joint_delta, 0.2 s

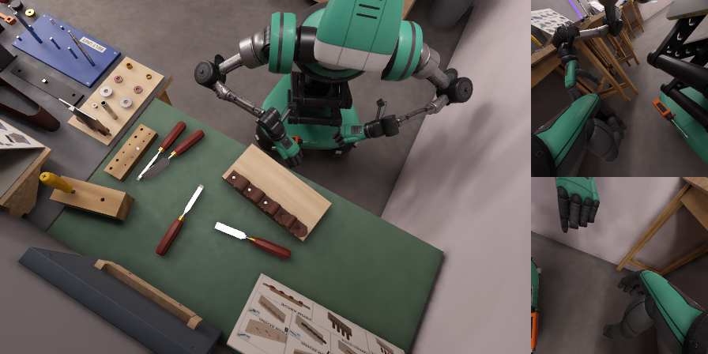R joints 30 57 -15 142 61 -74 5, 427 -137 588, -13 2 -99, 66 75 -8, 74, tips 15 2 124, 21 91 125, 4 91 125, -12 92 122, -28 93 108. L joints 37 64 -32 144 84 -59 -36, 346 67 586, -7 -18 -98, 1 98 -18, 0, tips 21 -44 81, 18 -48 124, 6 -44 74, -10 -40 66, -22 -39 60. Torso joints 7. Base. Camera 938 -248 1732, -33 2 -94, -5 100 4

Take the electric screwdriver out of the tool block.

R424515539508487549512497t500502500i500498500m500498500r500498500l500498501 L499499499499499500500500t500500500i499500500m500500500r500500500l500500500
